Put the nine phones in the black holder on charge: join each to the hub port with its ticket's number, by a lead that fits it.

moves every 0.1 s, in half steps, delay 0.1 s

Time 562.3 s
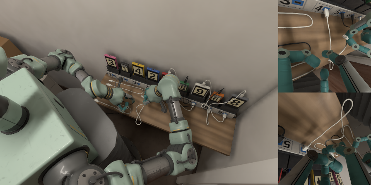C561 R502704351459589518410457508017t500528601i503512642m492507643e530663271 L480708352568573506573432505010t500500647i516490608m483490609e388666395

R517548461489536532500
R516546464490534529500
R512536470493528523500
R509526478494520516500
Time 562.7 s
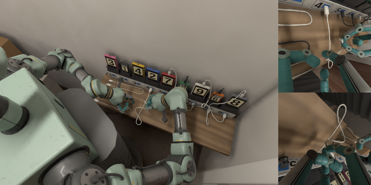C561 R505711345448583522422444527017t500528601i503512642m492507643e529668262 L480708352568573505573432506010t500500647i516490608m483490609e388666395

R505514487
hold
hold
hold
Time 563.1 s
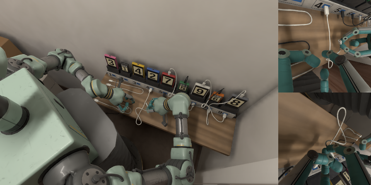C561 R505714344446581523425441531017t500528601i503512642m492507643e528669260 L480708352568573505573432506010t500500647i516490608m483490609e388666395

hold
hold
hold
L497500499
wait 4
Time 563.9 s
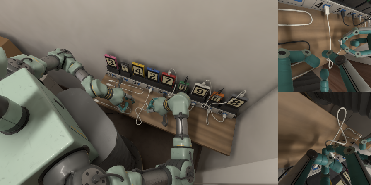C561 R505714344446581523425441531017t500528602i503512642m492507643e528669260 L480708352568573505573432506010t500500647i516490608m483490609e388666395

Re486514507
Re468530511
Re452544516
Re443546521
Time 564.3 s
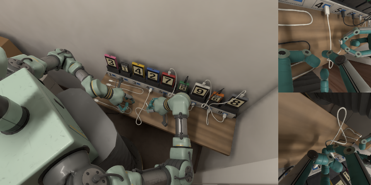C561 R505713344446581523425441531017t500528601i503512642m492507643e525673261 L480708352568573505573432506010t500500647i516490608m483490609e388666395

Re439546525
Re434542529
Re434538534
Re435534536
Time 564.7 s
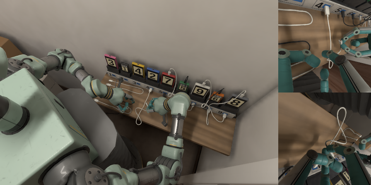C561 R505713344446581523425441531017t500528601i503512642m492507643e514680265 L480708352568573505573432506010t500500647i516490608m483490609e388666396

Re438528537
hold
R499498498500500500500
hold
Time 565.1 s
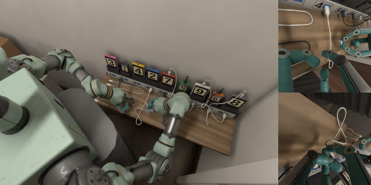C561 R505713344446581523425441531017t500528602i503512642m492507643e507683269 L480708352568573505573432506010t500500647i516490608m483490609e388666396

hold
hold
R503488492500504500500
R508478485500510500500e507500488
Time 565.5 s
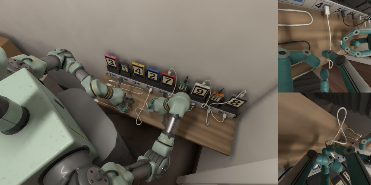C561 R505713344446581523426441532017t500528601i503512642m492507643e507684269 L480708352568573505573432506010t500500647i516490608m483490609e388666396

R518460473500518500500
R526446463500524500500
R540434454500530500500
R549430450500534500500
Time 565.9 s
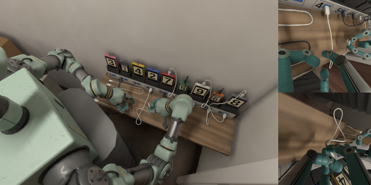C561 R509706339449581529430441540017t500528602i503512642m492507643e511683262 L480708352568573505573432506010t500500647i516490608m483490609e388666396

R563432447501534502500e548476439
R572434447501534502500e548474443
R584438448501532502500e547470446
R589442450500532500500e547466451
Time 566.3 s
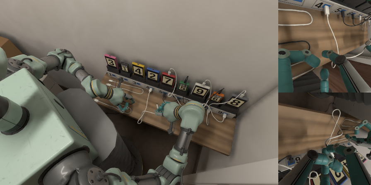C561 R521696331456581539439441553017t500528601i503512642m492507643e519679251 L480708352568573505573432506010t500500647i516490608m483490609e388666396

R589446450500530500500e544464452
R589452450500528500500e539466457
R587468454500524500500
R580484459500518500500
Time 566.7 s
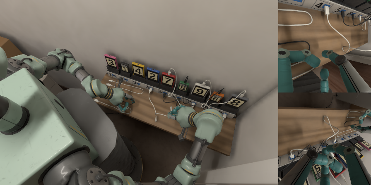C561 R536688323462581545448441562017t500528601i503512642m492507643e526673244 L480708352568573505573432506010t500500647i516490608m483490609e388666395

R561498470500508500500
R538506482500500500500
R501500502500490500500
R467488518499484498500
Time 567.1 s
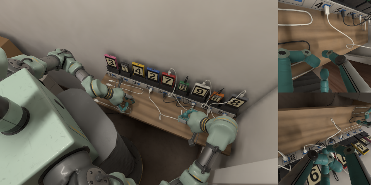C561 R544689320463581546450441563017t500528602i503512642m492507643e528671242 L480708352568573505573432506010t500500647i516490608m483490609e388666395

R438476532499478498500e507494532
R422472540500474500500
R415480545500472500500
R415492545500472500500
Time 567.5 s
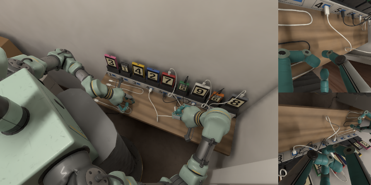C561 R533686326458581541442441556017t500528601i503512642m492507643e529670247 L480708352568573505573432506010t500500647i516490608m483490609e388666395

R419512544500470500500e484514554
R421530543500468500500e471522559
R421542543501466502500e462528563
R423548544500466500500
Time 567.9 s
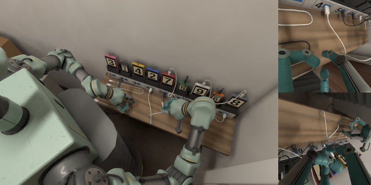C561 R520689333451581533433441545017t500528602i503512642m492507643e525673255 L480708352568573505573432506010t500500647i516490608m483490609e388666395

R427552542500470500500
R431556538500474500500
R440558531500480500500
R450560524e440536536
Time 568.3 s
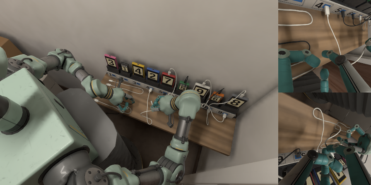C561 R509698339446581524427441534017t500528601i503512642m492507643e518677264 L480708352568573505573432506010t500500647i516490608m483490609e388666395

R460562517502494499500e434536529
R465562515e434536525
R469560513e437532521
R472556511e442526522
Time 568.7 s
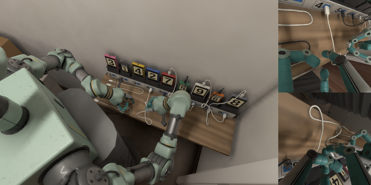C561 R503709342446581523426441532017t500528601i503512642m492507643e508683267 L480708352568573505573432506010t500500647i516490608m483490609e388666395

R478544509500500500500e453520518
R485530505
R491518500
R496506500
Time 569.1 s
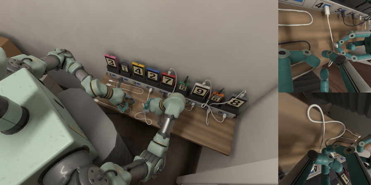C561 R500715344445581523426441532017t500528602i503512642m492507643e501686269 L480708352568573505573432506010t500500647i516490608m483490609e388666395

hold
R499498498
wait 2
L491496504
L481494511
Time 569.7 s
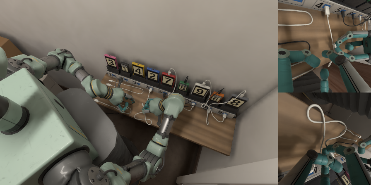C561 R500716344446581523426441532017t500528601i503512642m492507643e501686269 L480708352568573505573432506010t500500647i516490608m483490609e388666396

L464492522
R497496499 L450488531
R492496502500504500500 L439488538
R484496508500508500500 L438486541
